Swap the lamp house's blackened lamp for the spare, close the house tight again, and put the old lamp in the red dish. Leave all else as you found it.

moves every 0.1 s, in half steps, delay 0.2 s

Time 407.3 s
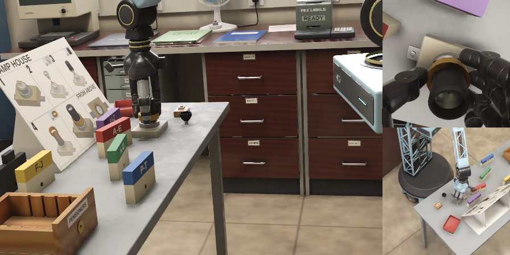C517 R460619681500600499507501600051t500465676i530525676m500539678r470530677e524466633

R502500508501606498500e473510462
R503500506502606501500
R503500506500606500500
R504500505501604498500
R504502505501602498500
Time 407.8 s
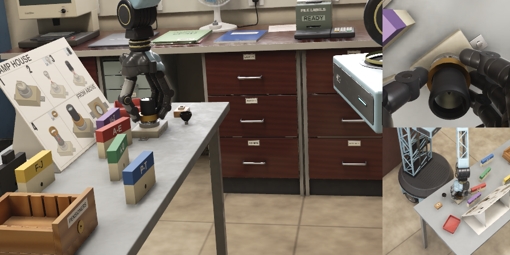C517 R460619682499600500587501550051t500465676i530525676m500539678r470530678e516468622

R505502503501600498500
R505502503500600500500
R504502502500596500500
R504500500498588499500
R503502499498566499500
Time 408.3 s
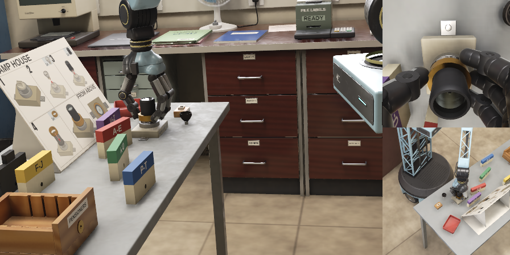C517 R461619683499600500592501460051t500466676i530525676m500540678r470531678e509473611

R501502498501532498500
hold
R498500499500500500500
hold
hold
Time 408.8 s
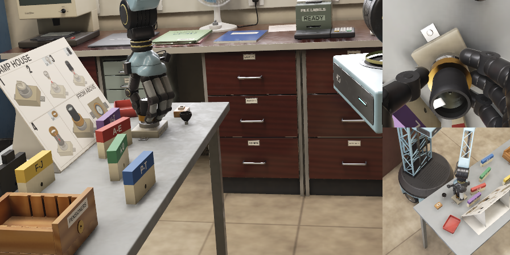C517 R461619684500600500569500428051t500466675i530525676m500541678r470531678e505476605

Rt500508498m500491499r500496499
R501500498500498500500t500501500m500499500r500499500
Rt500499500i500501500m500501500r500501500
hold
R498502499t500499500i500502500m500501500r500501500
R498502499500494500500i500502500m500501500r500502500
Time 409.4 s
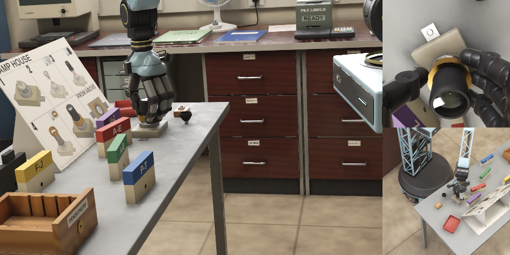C517 R461619683500600500570500429053t500465676i530525676m500542679r470532678e505476605

R497500496500468500500t500496500i500505500m500505500r500505500
R496498495500440500500t500491500i500513501m500508500r500509500
R497498496500416500500t500487499i500516501m500509499r500510500
R498500499500404500500t500491500i500513501m500505499r500508500
R501500498500400500500t500496500i500508501m500501500e530478544
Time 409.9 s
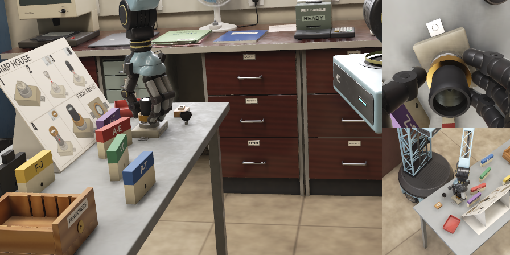C517 R460619683500600500584500446062t500461676i530531677m500547679r470537678e506475607

R501498498502400501500m500498500
R501498498500400500500m500497500
R499498497500398500500m500497500
R501500498500396500500m500497500
R503500499500394500500m500497500
